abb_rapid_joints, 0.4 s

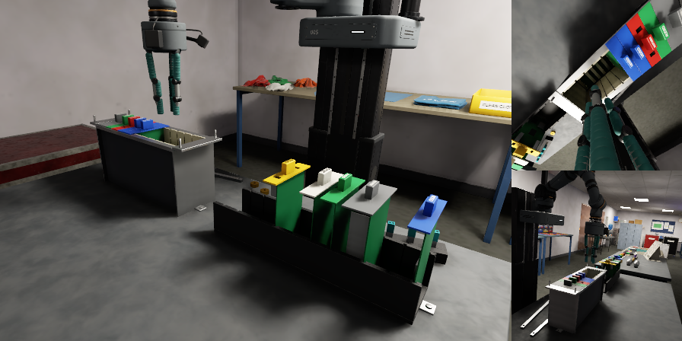R joints 46 -33 52 98 -10 34 -21, 550 -205 253, -1 -1 -100, 1 -100 1, 32. Torso joints 971. Base. Camera 1069 476 408, -74 -57 -36, -62 79 2
MoveAbsJ [46.3,-33.3,52.5,98.5,-10.1,33.9,-21.0], vmax, fine, tool0;
g_MoveTo 31.6;
Set_torso [971.3];
Set_base [0.0,0.0,0.0];

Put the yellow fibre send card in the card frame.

MoveAbsJ [41.0,-40.6,50.3,104.8,-8.3,29.6,-7.8], vmax, fine, tool0;
Set_base [0.0,-0.1,0.0];
